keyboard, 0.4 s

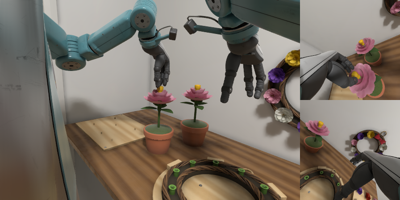R 210 82 416, 0 100 0, 82 0 57, 96, tips 15 -12 123, 21 106 124, 4 106 125. L 38 88 623, 0 100 1, -40 1 -92, 25, tips 15 -27 124, 23 -67 126, 7 -66 125. Base. Camera 327, 1 23 97, 100 -3 0

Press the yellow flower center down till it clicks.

L> d7 r5 w20
